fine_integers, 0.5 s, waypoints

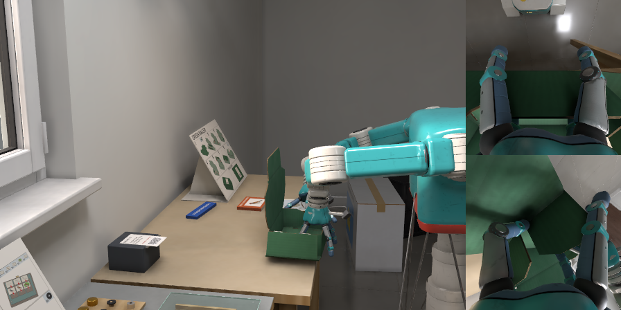R 449 -98 788, 2 67 -75, 2 75 67, 63, tips 0 -37 123, 87 0 116, 0 40 123, -98 0 107. L 409 57 761, 2 0 -100, -68 73 -1, 126, tips 0 71 124, 73 0 123, 0 -73 123, -73 0 123. Base. Camera 280 1746 1410, 22 -95 -21, -98 -22 -1
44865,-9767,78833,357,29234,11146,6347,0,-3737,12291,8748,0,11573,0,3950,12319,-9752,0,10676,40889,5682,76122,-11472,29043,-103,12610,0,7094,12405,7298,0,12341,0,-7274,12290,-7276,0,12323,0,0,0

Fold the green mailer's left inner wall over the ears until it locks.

44742,-9650,78464,363,29307,11215,6671,0,-4048,12370,8725,0,11517,0,4004,12324,-9560,0,10807,41030,5952,82881,-11696,29261,148,12610,0,7278,12312,7253,0,12366,0,-7253,12290,-7259,0,12304,2,-1,-1
